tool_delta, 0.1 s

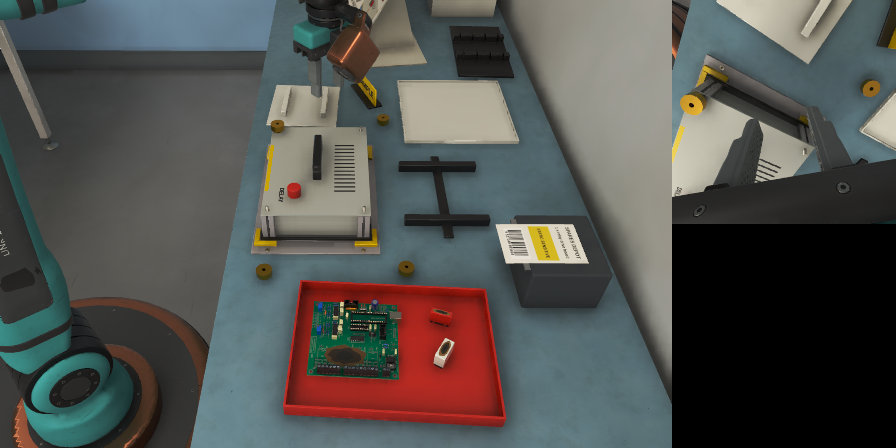R -16 548 907, -1 100 0, 74 1 67, 42. Camera 671, 0 70 71, 100 0 0

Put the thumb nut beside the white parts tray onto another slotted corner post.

R486556504499499430500
